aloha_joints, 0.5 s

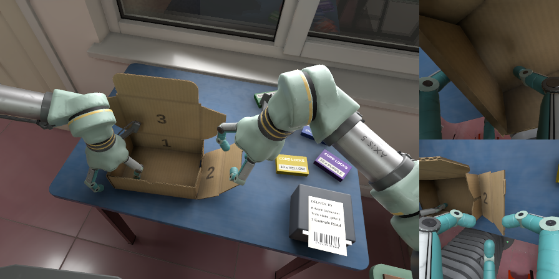R joints 90 57 -79 105 -109 99 -37, 491 -251 141, 9 33 -94, -57 -76 -32, 46, tips 0 -31 133, 26 15 132, -27 16 133. L joints 101 13 -116 95 -106 82 -38, 489 47 20, 2 6 -100, -5 -100 -6, 88, tips 0 52 146, 45 -26 147, -45 -26 146. Torso joints 202. Base. Camera 194 -214 620, 58 4 -81, 10 -99 2
[1.767, 0.235, -2.027, 1.660, -1.844, 1.431, -0.671, 0.62, 0.000, 0.052, 0.146, 0.045, -0.026, 0.147, -0.045, -0.026, 0.146, 1.567, 1.003, -1.378, 1.825, -1.897, 1.733, -0.647, 0.32, 0.000, -0.031, 0.133, 0.026, 0.015, 0.132, -0.027, 0.016, 0.133, 0.202, 0.000, 0.000, 0.000]

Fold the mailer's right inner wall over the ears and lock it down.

[1.750, 0.189, -2.069, 1.628, -1.861, 1.454, -0.665, 0.66, 0.000, 0.059, 0.148, 0.045, -0.027, 0.147, -0.046, -0.026, 0.147, 1.403, 1.187, -1.323, 1.597, -1.569, 1.621, -1.662, 0.32, 0.000, -0.031, 0.132, 0.027, 0.016, 0.133, -0.027, 0.015, 0.132, 0.201, 0.000, 0.000, 0.000]
